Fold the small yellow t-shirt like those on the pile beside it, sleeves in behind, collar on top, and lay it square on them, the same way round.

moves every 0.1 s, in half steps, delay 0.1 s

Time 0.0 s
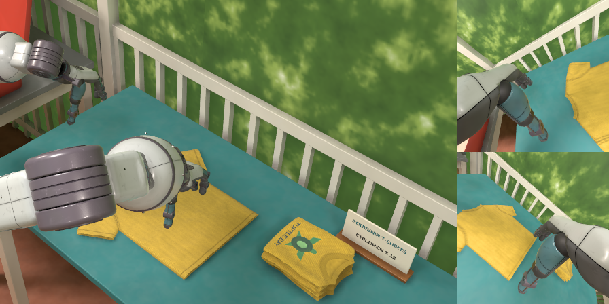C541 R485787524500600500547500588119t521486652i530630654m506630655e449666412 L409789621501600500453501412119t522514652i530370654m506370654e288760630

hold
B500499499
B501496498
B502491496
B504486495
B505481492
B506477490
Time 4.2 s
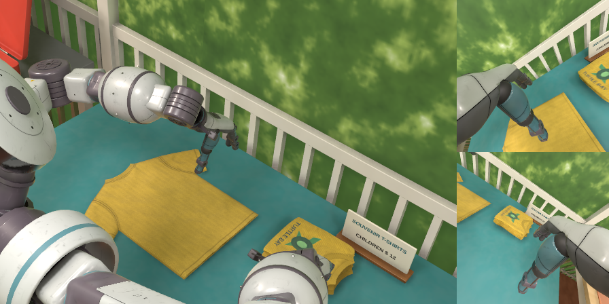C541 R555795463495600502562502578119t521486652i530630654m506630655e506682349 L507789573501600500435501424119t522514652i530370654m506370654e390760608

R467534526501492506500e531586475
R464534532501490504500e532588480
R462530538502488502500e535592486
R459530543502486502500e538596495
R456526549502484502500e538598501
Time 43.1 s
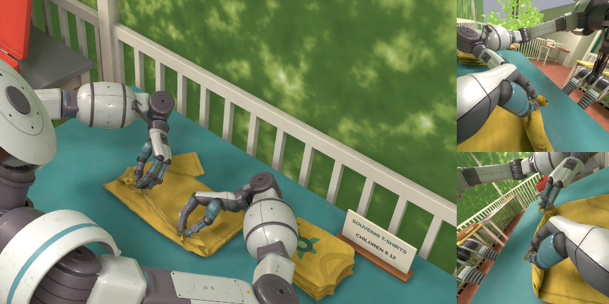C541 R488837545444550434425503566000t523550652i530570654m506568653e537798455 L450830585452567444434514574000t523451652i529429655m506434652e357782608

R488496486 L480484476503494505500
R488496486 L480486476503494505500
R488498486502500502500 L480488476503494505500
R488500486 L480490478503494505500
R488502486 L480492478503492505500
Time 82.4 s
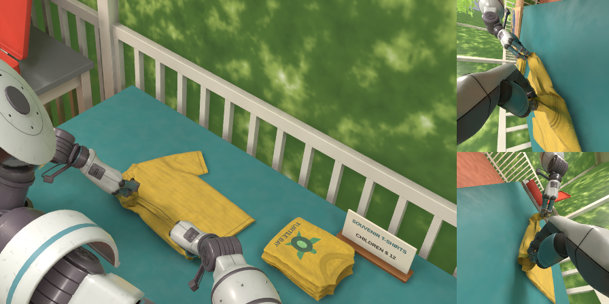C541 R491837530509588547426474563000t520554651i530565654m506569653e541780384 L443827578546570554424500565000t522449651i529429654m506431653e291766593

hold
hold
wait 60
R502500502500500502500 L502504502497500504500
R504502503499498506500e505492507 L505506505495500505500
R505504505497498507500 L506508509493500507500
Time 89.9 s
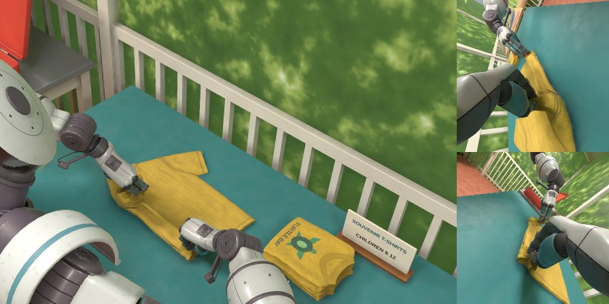C541 R493840533490592539428467561000t519555651i530565654m506570654e543782390 L447835584532587538424499565000t522449652i529429654m506431653e302765599

R506508509494496511500 L515516517485498514500
R508508510494496511500 L515516517485498514500
R509508508496494511500 L513516517486498512500
R509506508496494511500 L513516517486498512500
R509508508496496509500e501508518 L513516519486498512500
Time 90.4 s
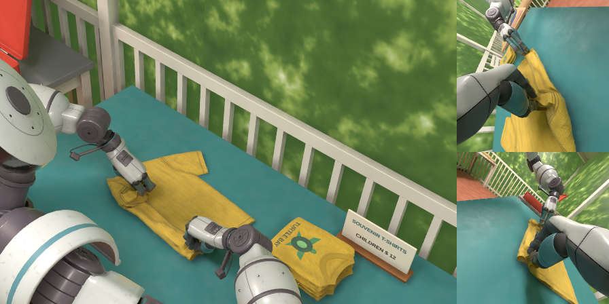C541 R495842535479592533429462559000t519555650i530565654m506570654e542787395 L451840588521594525423500564000t522449652i529429654m506432653e311767603

R509508508494498509500 L515514517486498512500
R507506507494496509500 L513512517488498510500
R506506509497496507500 L514514515488498510500
R507506507497496507500 L512512514490498508500
R507506505497498507500 L512510512490498508500e527500509
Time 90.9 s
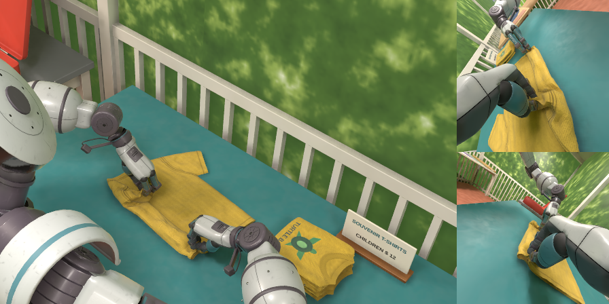C541 R497843537472591530430459559000t519555650i530565654m506570654e543789398 L453843592512598515422500562000t522449652i529429654m506432653e317769605

R505506505497498506500 L508506510493500507500
L505504507495500503500
hold
R500500500500500500500 L500500500
hold
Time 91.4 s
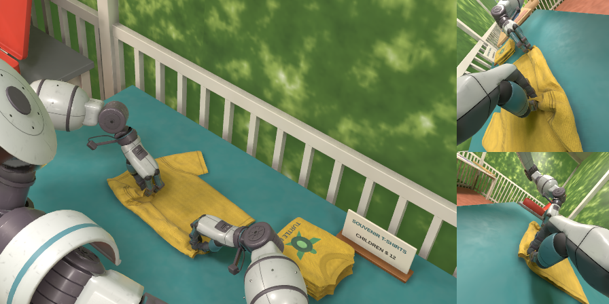C541 R497844538468591528431458559000t519555650i530565654m506570654e542790400 L455845593509599511422500562000t522449652i529429654m506432653e321769606

hold
hold
L503504505495500503500
L505506507491500506500
L506506509490500510500
L506506509490500510500
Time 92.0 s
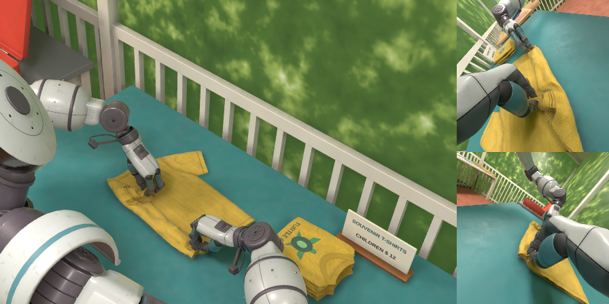C541 R497844538468591528431458559000t519555650i530565654m506570654e542791400 L455845594507599508422501562000t522449652i529429654m506432653e323770607

R500502500 L508504510490500508500t501486495i500513496m500503499
R500502500 L506504509490500508500t500498500i501504499m500498501
L505504507t499507501i501498500m500495501
Lt499507501m500496501
Lt499511501i500494500m500494501
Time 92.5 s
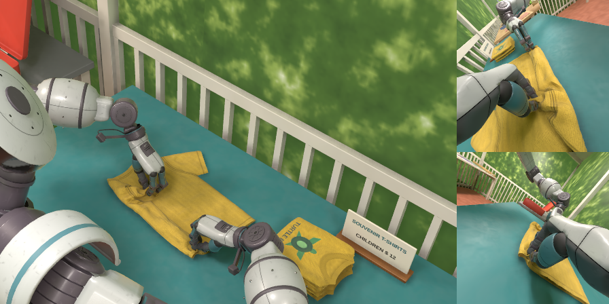C541 R497844538468591528431458559000t519555650i530565654m506570654e542791400 L457846596500600500422500562002t522451652i530429654m506429654e329771608

L500500500500502500500t500505501i500497501m500498501
R500502500 L500500502t500505500i500496500m500496500
Lt500501500i500499500m500498500
R502502498 Lt500504500i500496500m500495500
R505500495 Lt500501500i500498500m500498500
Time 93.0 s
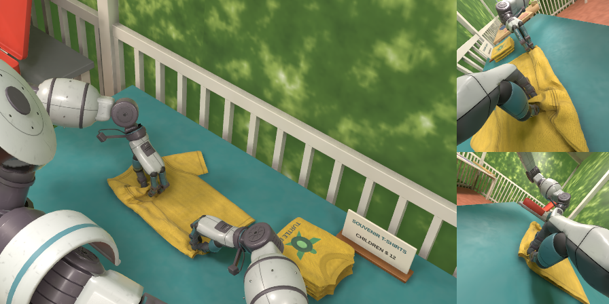C541 R497844538468591528431458559000t519555650i530565654m506570654e542791401 L457846596500600500422500563017t521461653i530424654m506423654e329771608

R507500493 L500498500t500504500i500495500m500496500
R507500495 Lt500501500i500498500m500499500
R507502495 L502500502t500505500i500496500m500496500
R507502495 L500502502500502500500t501502500i500499500m500499500
R509502496 L500500502t501505500i500496500m500496500
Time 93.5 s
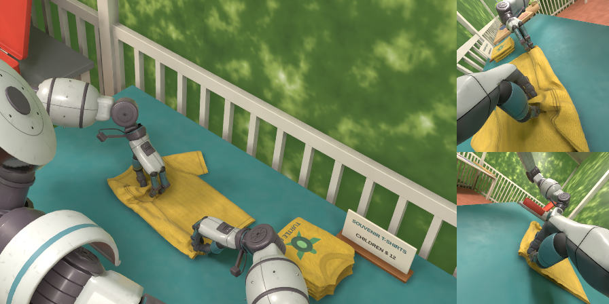C541 R499845537468591528431458559000t519555650i530565654m506570654e542790399 L457846596500600500422500563025t521465653i530419654m506419654e329771608

R507500495 Lt500501500i500499500m500499500
R507500495 Lt500504500i500496500m500495500
R507500495t505517493 Lt500501500i500498500m500498500
R507500495t505510496i499492496m500496498 L502500502t500505500i500495500m500496500
R505502493t503500500i500500499m500498499 Lt500502500i500499500m500499500
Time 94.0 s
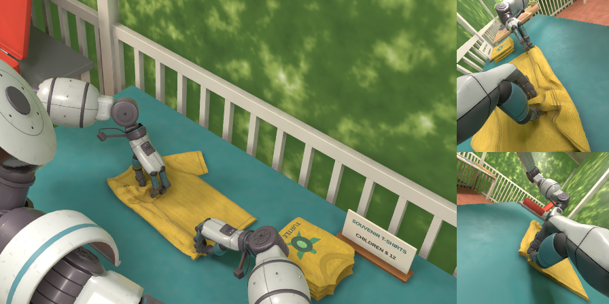C541 R501845535468591528431458559000t519555650i530565654m506570654e542790398 L457846596500600500423500564035t521469653i530414654m506414654e329771608

R505500495t503488503i500509501m500504501 Lt500505500i500496500m500496500
Rt503490503i500507502m500501501 L500500500500502500500t500507500i500494500m500493500
R502498498t501488502i500509501m500504500 L502500502t500509500i500491500m500491500
Rt500496501i500502500m500501500 L503500507t500509500i500491500m500491500
R502498498t500496500i500504500m500504500 L504492509m500495500
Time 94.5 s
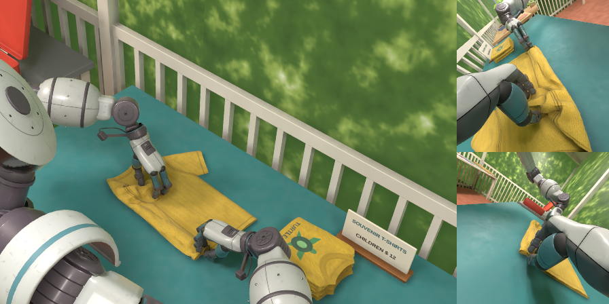C541 R502845534468591528431458559009t521544653i530573655m506573655e542790397 L457846597500600500424500564051t521478653i530406654m506406655e330772608

R502496500498500500500t500499500i500501500m500501500 L504484509
R504486503495500495500t500496500i500504500m500504500 L505478507500494500500
R503478505491500492500t500499500i500501500m500501500 L505478507500486500500
R505472507488508490500t500496500i500504500m500504500e517466509 L505476507500482500500e489480502
R505472507485514491500t500499500i500501500m500501500e517462507 L505474507500482500500
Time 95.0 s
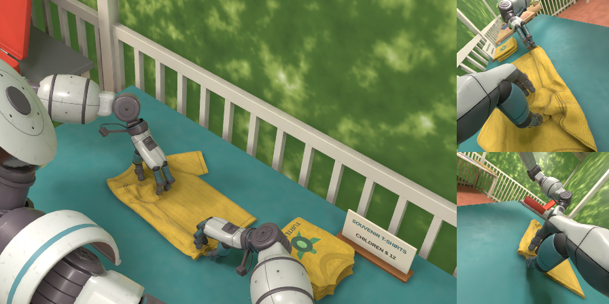C541 R503842534470592525430461560018t521539653i530577655m506577654e543788398 L458842599500600500421500561062t521483653i530401654m506401655e330770608

R507470507485518491500t500496500i500504500m500504500 L505472507500482500500
R505472507485518491500t500499500i500501500m500501500 L505472507500480500500
R504470509485520491500t500496500i500504500m500504500 L505472507500480500500
R505472507487518492500t500494500i500506500m500507500 L503474507500484500500
R503482505493512495500t500490500i500509500m500510500 L501484504500490500500
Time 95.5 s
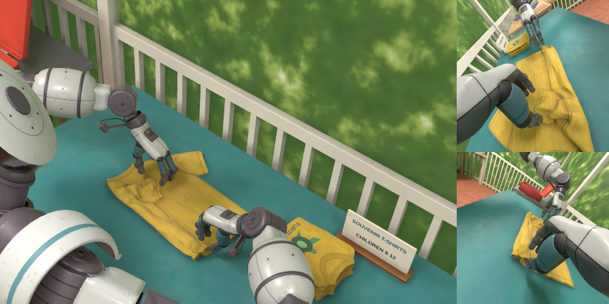C541 R504835536481597516437476574025t521536653i530581655m506580654e547779400 L459835601499600500412500547062t521483653i530401654m506401655e327766609

Rt500489500i500510500m500510500 L502492502
hold
hold
hold
R506500509498508500500t501500500 L508500510500492500500t500496500i500502500m500502500
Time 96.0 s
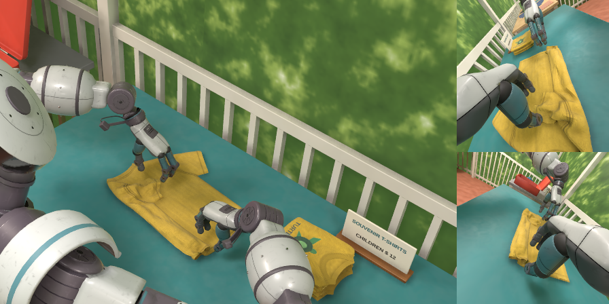C541 R505833537484598514441480578050t521523653i530593655m506593654e547777400 L460833601499600500410500543062t521483653i530401654m506401655e326765609

R513500519496516499500t501499500i500501500m500501500 L517500519500486500500t500495500i500505500m500505500
R520500526496522499500 L523500527500480500500t500493500i500503500m500502500
R522502526496524499500 L527502529502478500500t500499500m500501500
R523500529496526497500 L527500529502476500500t501500500i500501500m500501500
R523500531494528497500e505492517 L529500530502476498500t501494499i500505499m500503499e515494505
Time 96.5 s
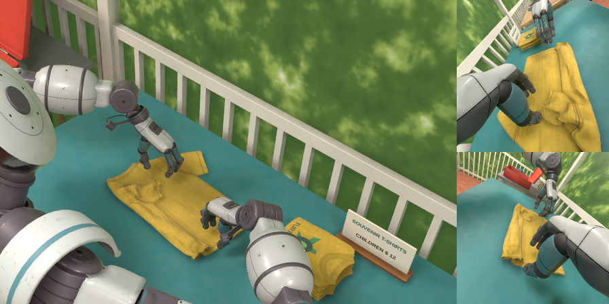C541 R509834542486598512454483587052t522522653i530594655m506594654e548777403 L465833607499600500404499529053t521478653i530404654m506404655e330765609

R523498531494530497500 L529500532500474498500t500500501i500501500m500501500e517492505
R524498533494532497500 L530502534500472498500t500501500
R523502531494534497500 L530502534500470500500
R524500533494536497500 L530500534502468500500
R525502531494536497500 L531500532502468500500
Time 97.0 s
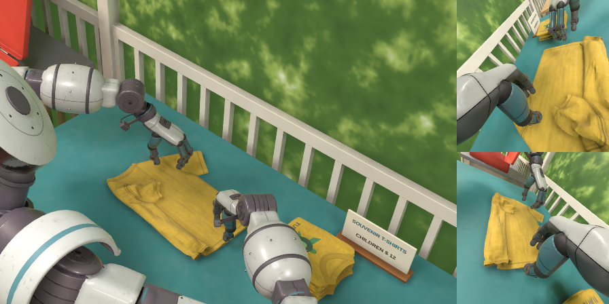C541 R515834550491599510479489597052t522522653i530594655m506594655e549777409 L472833615500600499400500505051t522478653i530406654m506406654e335764611

R524500533494536497500 L529502532502468498500
R521500530494538497500 L527502531502466498500
R521502530494538497500e499512536 L527502529502466500500
R521502528495538495500 L525502527502466500500
R522500526493540495500 L525500527502466498500
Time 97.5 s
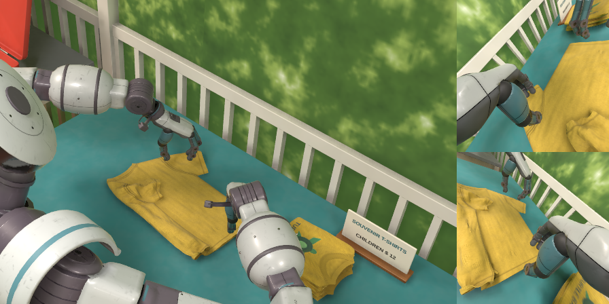C541 R521834558495600507512494599052t522522653i530594655m506594655e549781418 L479834623500600499403500476052t522478653i530406654m506405654e341766611

R516502523493540497500 L522504524502466498500
R516502523493538497500 L520502524502466500500e526504501
R514504521493538497500 L516504521502466500500e526502501
R513504519493536497500 L517502519502468500500
R512508514494528497500 L515508515502474500500
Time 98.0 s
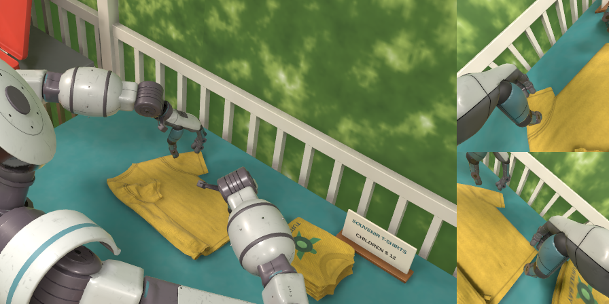C541 R526834563499600501545499590052t522522653i530594655m506594655e547785429 L485834629500600500415500448052t522478653i530406654m506405654e347767611

R510510514498520498500 L514508515502482500500
R508516512500516498500 L512514512502486500500
R508518510500514498500 L510518512500486500500
R507522507498514500500 L510522510500486500500
R506524509500514500500 L508522510500488500500
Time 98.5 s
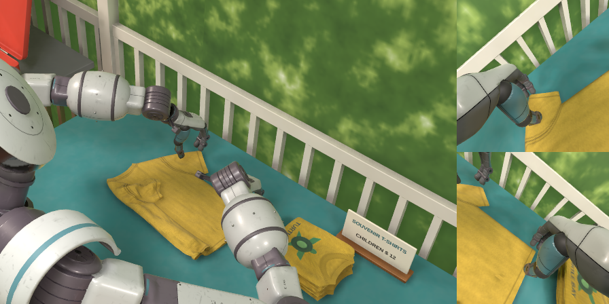C541 R528837566500600500558500581052t522522653i530594655m506594655e546788434 L487837633500600500423500436052t522478653i530406654m506405654e352770611

R505524507500512500500e495510513 L507524507502490500500
R503522505500512500500 L505522507502490500500
R503518505500510500500 L506520503500490500500
R501518504500508498500 L503516505500492500500
R502510502 L502512502
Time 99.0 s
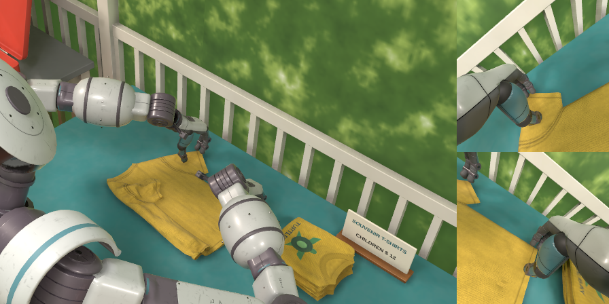C541 R529843568499600500567501574052t522522653i530594655m506594655e544791437 L489842635500600500430500429052t522478653i530406654m506405654e355773610

R500504500500502500500
hold
hold
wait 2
R500502502
R502504502 L496504501500498500500
